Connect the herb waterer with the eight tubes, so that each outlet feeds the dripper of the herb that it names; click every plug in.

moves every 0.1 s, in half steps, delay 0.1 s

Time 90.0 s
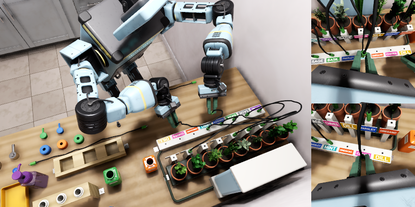C562 R532719331540573445423493436013e452655315 L570706337514577437401510490013e585658445

R522518464494516487500 L534516406481472507500e469526432
R520518463494516487500 L540516405480474509500e466534430
R518518467496514488500 L538518411481476507500e464536436
R511510479498508492500 L525510445488484504500
hold
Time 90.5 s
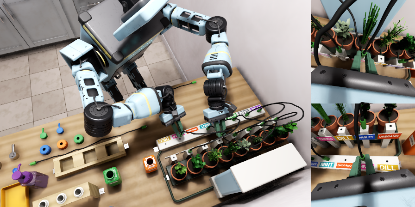C562 R537724322539566436415500447013e456660315 L578710314524568431405500468013e576665429

hold
R501498503
hold
L501502498
hold
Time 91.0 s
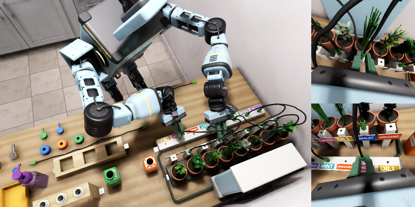C562 R537724322540566437415500447013e456660315 L578710314524568430405500468013e576665429

hold
hold
hold
R500514500 L500512500
R500524500 L500524500
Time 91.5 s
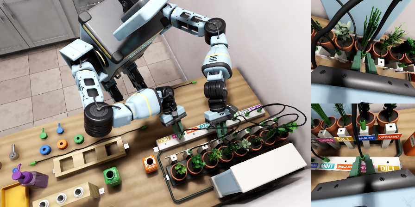C562 R537725322540566437415500447013e456661315 L578711314524568430405500468013e576666429

R500524500 L500526500
R500520500 L500518500
R500518500 L499516502
R500518500e504504500 L499518502
R500526500502500501500e506510499 L500526500503500499500
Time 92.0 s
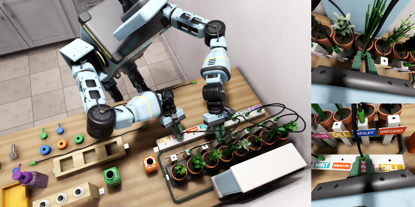C562 R537730322540566436415500447013e457664314 L578716314524567430405500468013e576669429

R500536500503500502500e506516499 L500536500504500500500
R501550498507500504500e506524499 L500548500508500502500
R501560498510498506500e507526497 L500558500
R500554500e501522498 L500556500
R500552500
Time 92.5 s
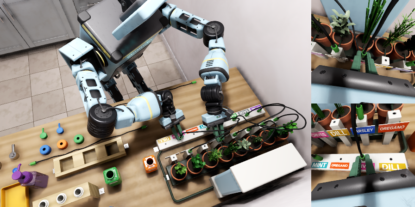C562 R537732322541564435415501447013e458666314 L578717315525565428405502468013e576671428

R500540500511498509500 L500540500
R500524500509498508500 L502528501510500506500
R500510500507498507500 L502514501507500504500
R500496500 L502502501
R500494500 L502500501503500502500
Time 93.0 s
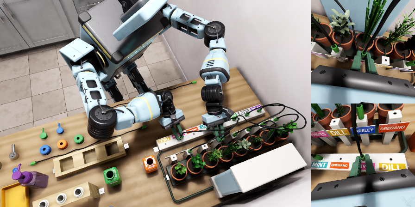C562 R537732322540566437415500447013e457665314 L578717314524567430405501468013e576670428

R500494500500500500500
hold
hold
L502514501
L502530501503500502500e496506495
L502544501e495512492
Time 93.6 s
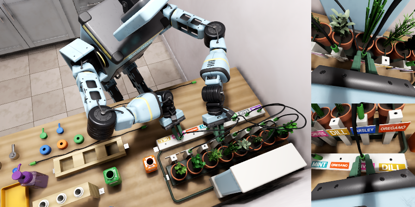C562 R537732322540567437415500447013e457665314 L578717314524567430405501468013e576669428

L502558501507498504500e496526491
L502560501
L502558501511500505500
L502546501511500505500
L502530501509500505500
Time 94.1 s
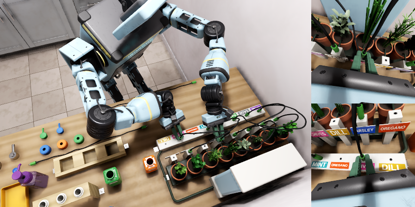C562 R537732322540566437415501447013e457665314 L578718314525566429405501468013e576670428

L502514501505500503500
L502502501
L502498501
hold
hold
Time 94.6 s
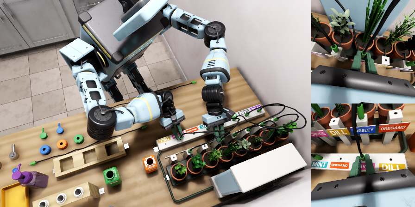C562 R537732322540567437415500447013e457665314 L578718314524568431405501468013e576669428

R500494500498500499510 L501498503497500501510
hold
hold
L499502497
R490494517501500503500 L492492516
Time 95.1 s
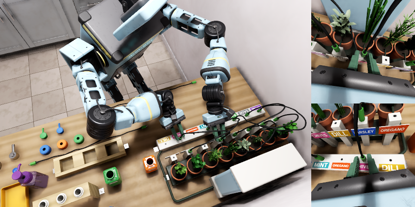C562 R537731322540566437415501447023e457665314 L578717315524568430405501468023e576670429

R473472544e503476507 L479472553e528466543
R464460558501498503500e501466510 L470462583504502498500e537452562
R469462551500494507500e499468509 L467472595508504498500e534458568
R475468541501492510500e500472507 L465484596510506499500e526466565
R480470537503492511500 L465488596511506497500e524470564
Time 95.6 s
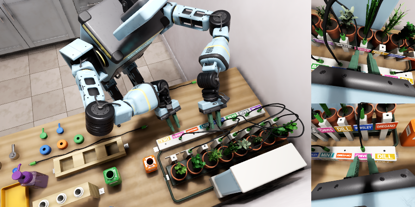C562 R531724332540568438417498445023e457659316 L573711330523569432405502470023e583661440

R479474534502492513500 L468490593514508497500e519472561
R478476531502490515500 L475490586514508497500e515474556
R478482524503486518500 L484494575517510496500e509478546
R480490518502484523500 L495504565522512495500e506480539
R481496512501482524500 L506508555525514494500e503482533
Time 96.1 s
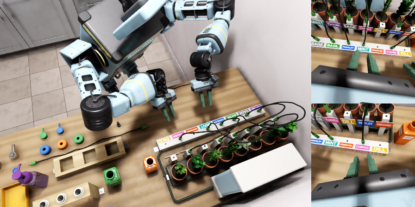C562 R525717341536574443424489437023e455652317 L566708355521576438403509477023e588654457

R482500510503478525500 L515508549526516492500
R479502508504478528500 L518510547526516492500
R479502508504478528500 L519510545526516492500
R479504508504478528500 L519510545526518492500
R479504508502478527500 L520510543526518492500
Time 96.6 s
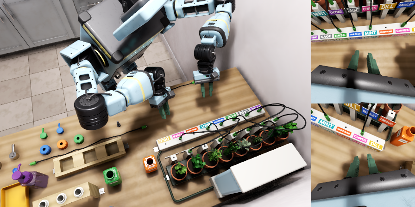C562 R519717344526584453445472421023e452649317 L570711370519588456402520497023e589651465

R479502508502478527500 L521510546526516492500e499490513
R478502505504478528500 L521510546526516492500e499490513
R478502505504480528500 L519508545526516492500e498490511
R477502507502480527500 L521510546526516492500
R479500508501478529500 L521508546524516491500
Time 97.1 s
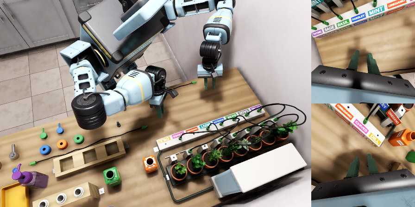C562 R513717346512590459471464412023e451648317 L576713383520595475405525518023e589649469

R479500508503478530500 L521510546524516491500
R477500507504478528500 L521508546527516491500
R478502505504478528500e507496504 L521508546527516491500
R476502504504478528500e509492508 L521506546526516492500
R478500505502478527500e510496506 L523506547526516492500
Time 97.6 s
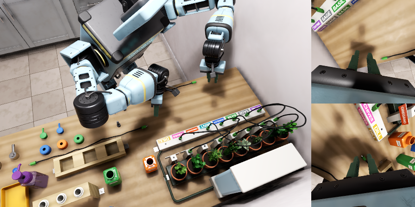C562 R507717348495593462501462407023e453647319 L582715395526596495412526539023e589648471

R478500505502478527500 L523506547526516492500
R478500505504480528500 L521508546526516492500e497492505
R478498505504480528500 L522508544525516490500
R477500507502478527500 L522506544525516490500
R476500504501478529500 L521506546526516492500
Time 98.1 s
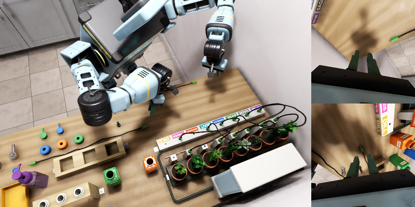C562 R501717350478590462529469409023e457647320 L588717408534593513421521558023e589647473

R476498504503478530500 L521506546526516492500
R478498505504478528500e517494510 L522504544526516492500
R479498504502478527500e518478520 L524504545526516492500
R481498505502478527500e520478521 L522508541524516491500
R482500506504478528500e521494515 L517512537524516491500
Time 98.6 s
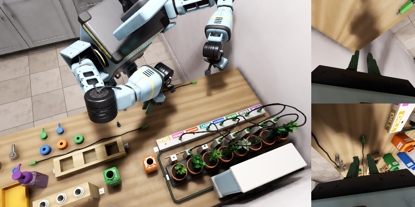C562 R494717351463583458555483418023e462644324 L594719420544585528433510574023e589647475

R487500502504478528500e526496518 L511518523527516491500
R492502502504480528500e529488525 L503530511527516491500
R497502501501484522500 L501528503520512494500
R499502502
L500502500
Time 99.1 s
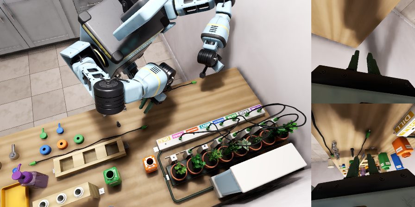C562 R492717352453574453570499429023e468643328 L596724425554574539444498583023e589648469

hold
hold
hold
B499500499
B491498490
B477496473
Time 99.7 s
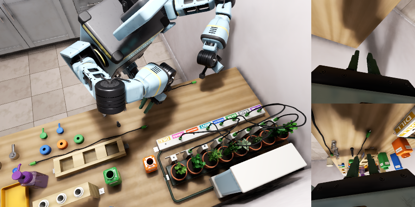C562 R491717352453574453570499429023e465643329 L596724425554575538444498583023e588648468

B462494456
B452492445
B448491441
B452492444
B461494454
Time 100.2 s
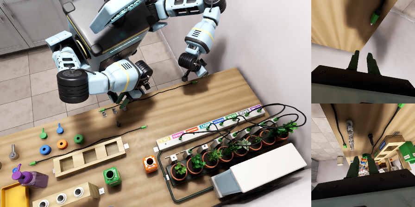C562 R454717361445575462556499417023e422643344 L570724414561574528460498592023e570648457

B475496470
hold
hold
R506502494502500501500
hold
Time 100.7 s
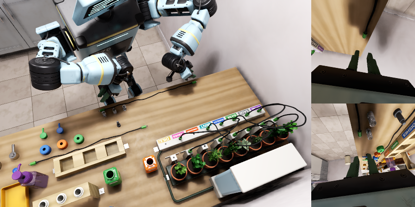C562 R441717366442574466549499413023e411643350 L560724410562575523467498594023e565648454

hold
hold
hold
R501506498 L501506498
R500528500 L500526500
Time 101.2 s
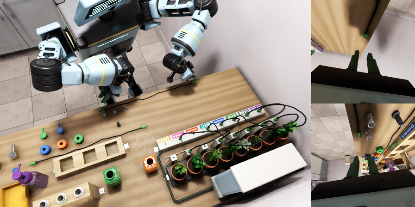C562 R441717366442575467550499413023e411643349 L560724410562575523467498594023e565649454

R502550501 L499550502
R503556499 L500558500
R503550499 L501550498
R500530500 L500530500
L499510502498500499500
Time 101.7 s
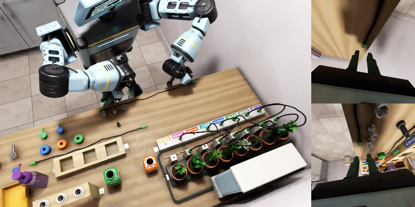C562 R441730366442574467550500413023e415651348 L560736410562575524467498594023e566656450

hold
hold
hold
hold
R482506496 L512514503
R468512492 L524526507
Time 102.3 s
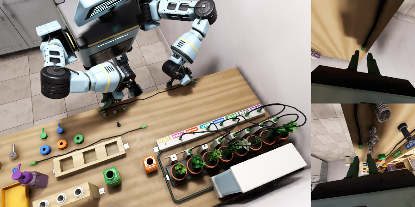C562 R441730366442575466550499413023e414651347 L560737411563574523467499594023e566656451

R475522491e487504494 L519532507
R489528495e502510497 L510530504e499508494
R497532498 L504522500e498508492
R498536499 L501512498e499504494
R500536500 Le499502497
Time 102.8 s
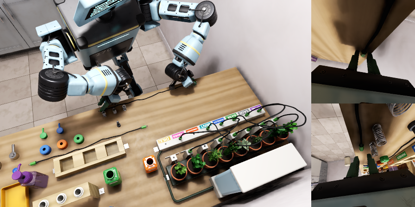C562 R436737365442575466550499413023e414655345 L564744412563574523467499594023e567659450

R502532501
R502524501
R500516500
hold
hold
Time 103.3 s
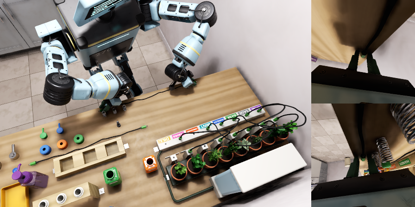C562 R436744365442574466550499413023e416659345 L564744412563574523467499594023e567659450

R500504500500500500477 L500504500500500500477
hold
hold
hold
hold
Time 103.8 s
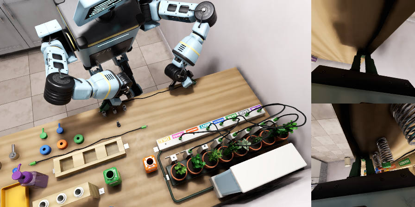C562 R436744365442574466550499413013e416659345 L564744412563574523467499594013e566659450

hold
R500468500508500486500 L498468499495500516500
R503434502516500474500 L496434500489500529500e528480581
R503424507519500469500 L495424504486500534500e531490594
R501436510519500469500 L496438510489500533500
R503442507519500469500 L500442507489500533500
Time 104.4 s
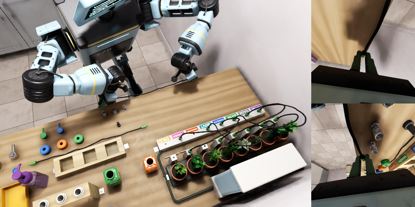C562 R437729366460589477550499413013e396649343 L563730413544588516467499594013e572656468

R501446506518500471500 L500444504487498532500
R506446501514502469500 L500446500486496531500
R509448496512506470500 L504452493484494530500
R515454483511510471500e433500510 L510460480483490527500
R521460470507514474500e444500510 L514466469484486523500
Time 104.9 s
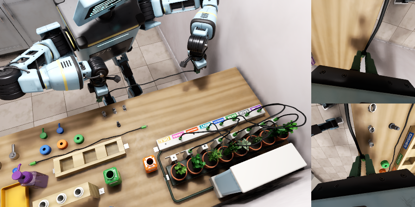C562 R438716366484598489547497412013e377648344 L563717412518598506463501593013e574656481

R527466460502520473500e455504508 L519474458482480517500
R531470453500522474500e462506505 L521478450479476515500
R533472450500524474500 L523482448479476515500
R536474449500524474500 L522484445479476515500
R540478450499524476500 L513492440479474515500e499500483
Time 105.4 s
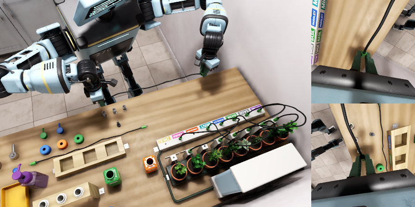C562 R447706352510599491525489404013e364650346 L569711397501599488443510581013e575658481

R544482452498524477500 L504496437479474515500
R553486453498522477500 L494504430479476515500
R561492455500520477500e520502494 L484510427479476515500
R565496455499520478500e526502492 L475514422479474515500
R567498456498520477500e529504492 L471516421479474515500
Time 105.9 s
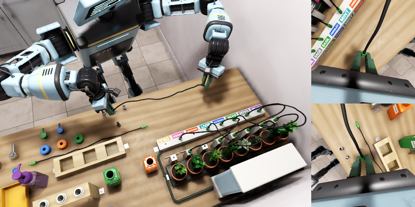C562 R462703340528595486501485401013e368651345 L566712378492594468423514562013e574659473

R567498456498520477500e531506491 L471518421479476515500
R567498456499520478500e536506491 L471518421479476515500
R568498458499520478500e539508491 L473518422479474515500
R567500456499520478500e540508492 L474518423479474515500
R568500455499520478500e542508493 L475516426480476514500
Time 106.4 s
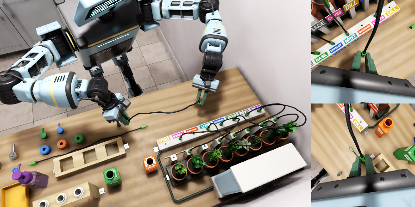C562 R480702327543588479479486403013e378652342 L558717356489585448409511539013e572663461

R569502453499520478500e546510493 L477518430481478512500
R575502450496520479500 L480516436482480510500
R579508448498518480500 L487516445485482509500
R582510443498518480500 L493516454488486509500
R584512439498518480500e570522501 L497516458489488507500
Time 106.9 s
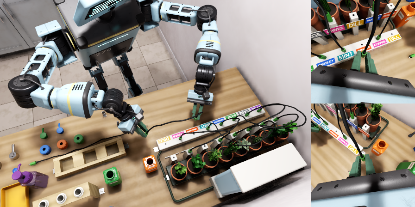C562 R499704315553579470462491408013e390656341 L554721341491576435403507522013e569666453

R586514440498518480500e577524505 L498514461489488507500
R586516440497518482500e581530510 L500514462490488508500e488510474
R586516440499518483500e588536514 L500516462491488506500e486508473
R581512444499516483500e586536520 L498512466491490506500e487508476
R550508465497510489500 L498510480
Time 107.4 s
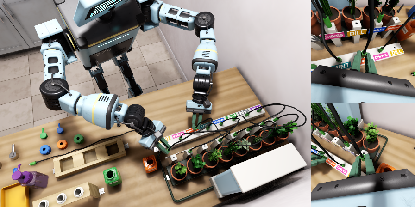C562 R524708297561568459445499417013e417666344 L553726329493568427400501510013e566670444

R516502489 L500502493497498501500
hold
L499498502
hold
hold
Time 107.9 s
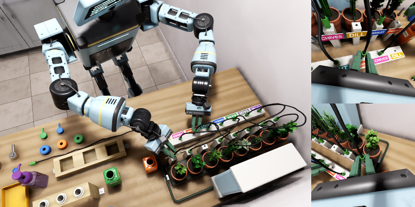C562 R526708296561567457444499417013e419667344 L553726329494567426400500509013e565670444

hold
hold
hold
hold
hold
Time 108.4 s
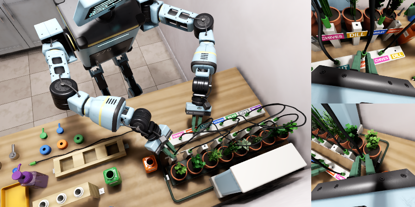C562 R526708296561567458444499417013e419667344 L553726329494567426400500509013e565671444

R500510500 L500512500
R501520503 L498524499
R501524503 L498526499
R500520500502500501500 L500520500503500499500
R498518499 L500516500
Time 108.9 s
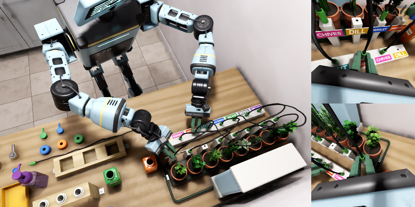C562 R526713296561567458444499417013e419669344 L553731329494568427400500509013e565673443

R500520500 L500514500
R500528500502500501500 L500520500
R499542502502500504500 L498528499
R499558502503500507500 L498540499504500500500
R500572500506500509500 L498554499509500501500
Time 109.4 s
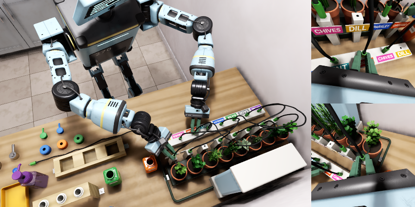C562 R526716296562565457444499417014e419672344 L553733329494567426400501508013e565675442

R499566502 L498562499
R499564502 L499564497
R499550502e510508504 L498560499
R499532502507498511500e505496503 L498554499e492508486
R499514502505500508500 L498542499
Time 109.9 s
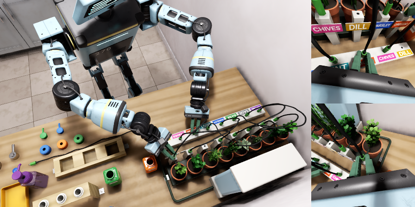C562 R526716296562565457444499417013e420671344 L553734329494565425400501508013e565676442

R499498502504500505500 L500528500512500500500
R499494502 L500512500507500500500
L498500499
L498498499
hold
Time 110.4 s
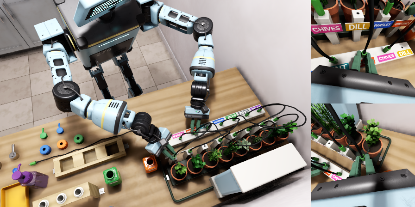C562 R526716296561567458444499417013e419671344 L553734329494568427400501509013e565675442

hold
hold
hold
hold
R496494502500500500510 L497498501498500499510
hold
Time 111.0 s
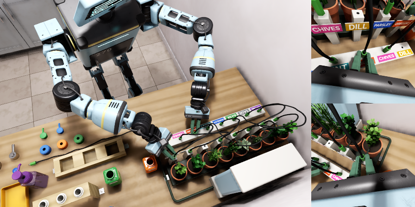C562 R526716296561567458444499417014e419670344 L553734328494568427400501509023e565674442

hold
hold
R490496508 L503496514
R460478527 L506476544502500501500
R431464547499498502500 L505462564503502499500e527464559
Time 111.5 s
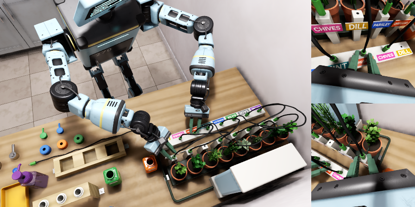C562 R522713298561567458444499417023e414667342 L554732333494568427400501508023e567672446

R416470556500496504500 L501462559504504498500
R414484560500496507500e410466489 L501470545507504497500
R412494559501496510500e416470495 L501476536507504497500
R412492559499494509500e417470501 L502474534507504497500
R412488559499494509500 L501474536508504495500
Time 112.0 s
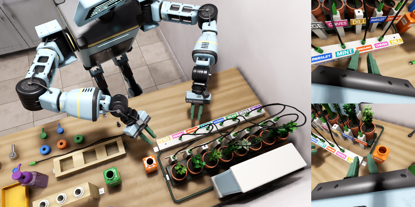C562 R499707314559570459447495415023e390657340 L554723346494572431401503512023e571666458

R414492555501494510500 L497476536509504494500
R421498545501490514500 L492484532511506493500
R426500532499488521500 L488488528515508491500
R432506519499486525500 L482494526519510488500e491474492
R435510510499484528500e465486511 L475500525522512488500e488472485
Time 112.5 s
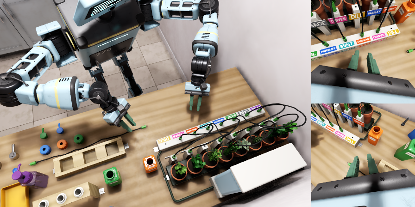C562 R478706325551578464457487411023e372654343 L552718354496580440402510519023e571660461

R438512502498482529500e472486511 L469502523524514487500
R443510498498480529500e479492508 L470502522526514485500
R444514496497480531500e480494506 L470506522527514483500
R442512495497480531500e484492507 L470504522526514485500
R441512497497482531500 L469504523526514485500
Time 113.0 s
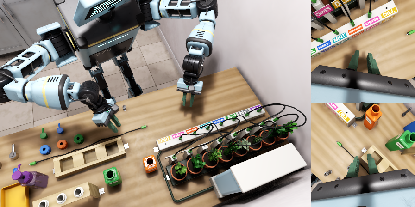C562 R462709324533589470479475405023e366652345 L544719361502592461408517535023e567653454

R442510495497482531500 L469502523524514484500
R442512495497480531500 L469504523525514482500
R442510495497480531500e487508502 L470504522527514483500
R442510495497482531500e489516498 L470502522526514485500
R442510495497482531500e488510500 L472500523526514485500
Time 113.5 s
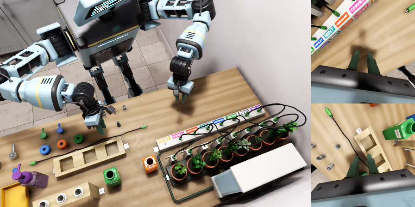C562 R445712323511595471504471404023e362653346 L536720367513598482417520551023e560648445

R442510495497482531500e488498504 L472500523526514485500
R442510495497482531500e488498504 L470502522526514485500
R440508494497480531500e487508502 L470502522524514484500
R441506492497480531500e484516499 L472500523524514484500
R443508493497482531500 L472500523527514483500
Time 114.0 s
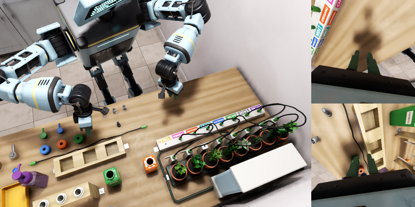C562 R429714322488594469530474408023e358655346 L528720373527596502428518567023e550644436

R442508495497482531500 L470498522527514483500
R443506493497482528500 L471498520524514484500
R443508493498480529500 L472498523524514484500e456490468
R443506493497480531500 L472498523526514485500
R443508493497482531500 L473500521526514485500
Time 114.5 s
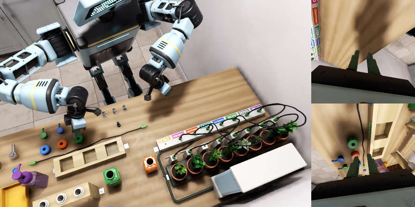C562 R413716320468587463553484417023e354657348 L521719379543588520440511579023e539642427

R449512495496482530500e492498505 L475506518526514485500
R461518495496480530500e500498500 L480514514524514484500
R478528498497480531500 L488526509525514482500
R492532502499484525500 L495530504520510486500
R497518501499492513500 L499520502511506493500
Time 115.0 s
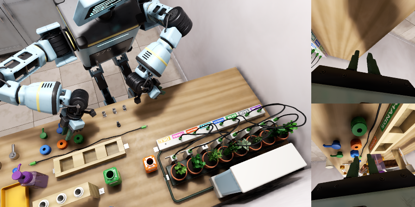C562 R404722319453575454569499428023e356658346 L516724383558575532451500587023e528647418

R500504500
hold
hold
L501500498 B501499499
B503494494
